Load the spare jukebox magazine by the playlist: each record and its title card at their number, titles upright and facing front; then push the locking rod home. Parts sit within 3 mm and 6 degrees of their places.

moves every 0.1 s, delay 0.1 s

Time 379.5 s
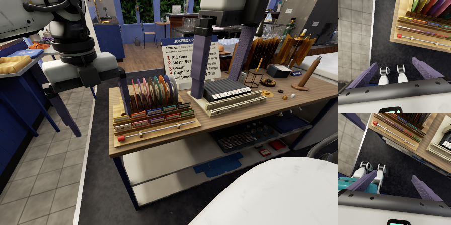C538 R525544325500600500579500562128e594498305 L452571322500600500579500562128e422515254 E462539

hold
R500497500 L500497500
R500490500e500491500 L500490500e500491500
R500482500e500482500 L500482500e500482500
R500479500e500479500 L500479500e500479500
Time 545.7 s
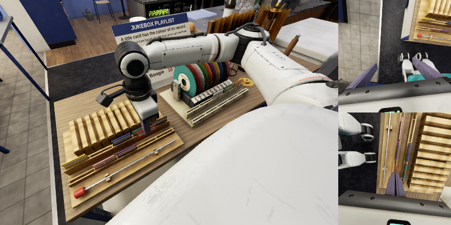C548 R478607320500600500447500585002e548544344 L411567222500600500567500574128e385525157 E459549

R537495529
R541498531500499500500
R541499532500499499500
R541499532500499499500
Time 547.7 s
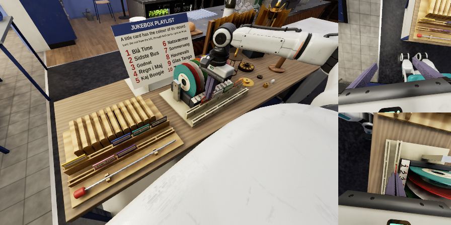C548 R541614370501600500443500582002e599541323 L411567222500600500567500574128e385525157 E459549

hold
R499503501
R498506501500499501500
R499507501
R500507500
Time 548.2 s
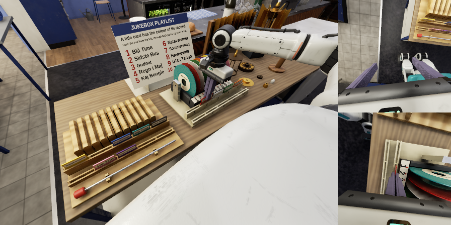C548 R541616370500600500442500582002e599542323 L411567222500600500567500574128e385525157 E459549

R500507500
R500506500
R500503500
hold
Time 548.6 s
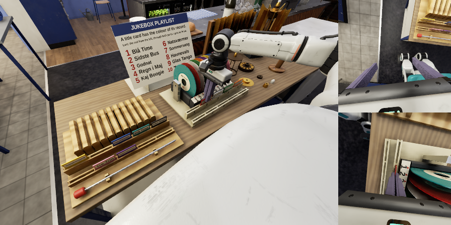C548 R541619370500600500442500581002e599542323 L411567222500600500567500574128e385525157 E459549

hold
R500500500500500500511
hold
hold
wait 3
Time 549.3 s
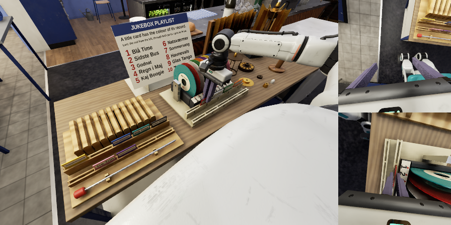C548 R541619370500600500442500581013e599542323 L411567222500600500567500574128e385525157 E459549

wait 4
R500495500
R500487500
R498478499500500500505
R494471497
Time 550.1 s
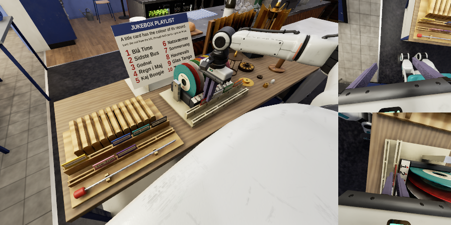C548 R541616371500600500442500581013e599542323 L411567222500600500567500574128e385525157 E459549

R485474491
R471484483500501500500
R461493477e484499514 Le500500501
R457497474500501500500
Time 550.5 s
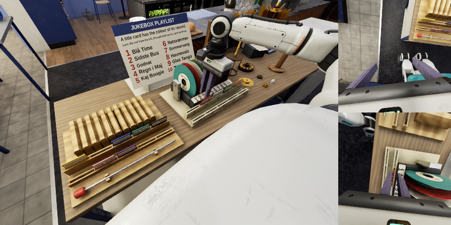C548 R534606366499600500443499582018e597541325 L411567222500600500567500574128e385525157 E459549

R456497474500501500500
R456498473499501500500
R456498473499501500500
R456498473499501500500e465499519
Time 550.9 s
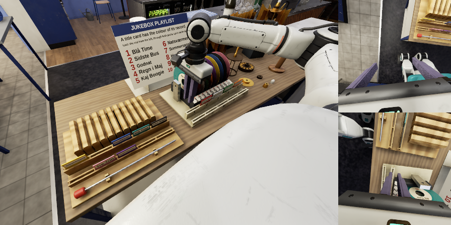C548 R514604355500600501444500583018e586542333 L411567222500600500567500574128e385525157 E459549

R455498474
R455498474500501501500
R456498473
R456498473499501500500
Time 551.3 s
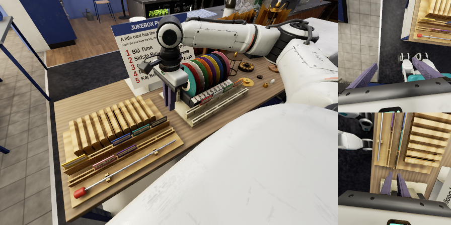C548 R494603343500600500445500584018e569542340 L411567222500600500567500574128e385525157 E459549

R457499474499501500500
R459500476500501501500e458497505
R467505480500501501500
R479511487
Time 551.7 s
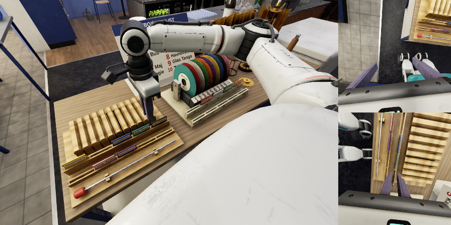C548 R476602331501600500447500584018e549541344 L411567222500600500567500574128e385525157 E459549

R489516494
R496518497
R499513499
R500506500
